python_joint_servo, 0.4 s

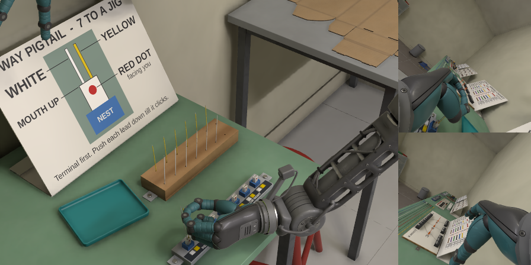R joints 8 7 -26 129 -8 -75 19, 517 -79 404, 40 7 -91, 90 16 41, 96, tips 15 -12 123, 21 106 124, 4 106 125, -13 107 122. L joints -17 30 -30 74 22 48 84, 388 195 115, 50 -87 -1, -86 -49 -13, 0, tips 18 -40 106, 19 -50 108, 7 -44 66, -10 -41 59. Torso joints 544. Base. Camera 830 818 941, -47 -61 -64, -79 62 -1
right.servo_j([0.146, 0.130, -0.454, 2.258, -0.142, -1.311, 0.328])
right.gripper.move(0.096)
right.move_thumb(0.015, -0.012, 0.123)
right.move_index(0.021, 0.106, 0.124)
right.move_middle(0.004, 0.106, 0.125)
right.move_ring(-0.013, 0.107, 0.122)
left.servo_j([-0.289, 0.520, -0.527, 1.299, 0.382, 0.832, 1.460])
left.gripper.move(0.000)
left.move_thumb(0.018, -0.040, 0.106)
left.move_index(0.019, -0.050, 0.108)
left.move_middle(0.007, -0.044, 0.066)
left.move_ring(-0.010, -0.041, 0.059)
torso.move(0.544)
base.move(0.000, 0.000, 0.000)

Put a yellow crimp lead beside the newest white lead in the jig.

left.servo_j([-0.343, 0.587, -0.510, 1.374, 0.366, 0.825, 1.429])
left.gripper.move(0.008)
left.move_thumb(0.018, -0.032, 0.107)
left.move_index(0.018, -0.063, 0.108)
left.move_middle(0.007, -0.044, 0.068)
left.move_ring(-0.010, -0.040, 0.064)
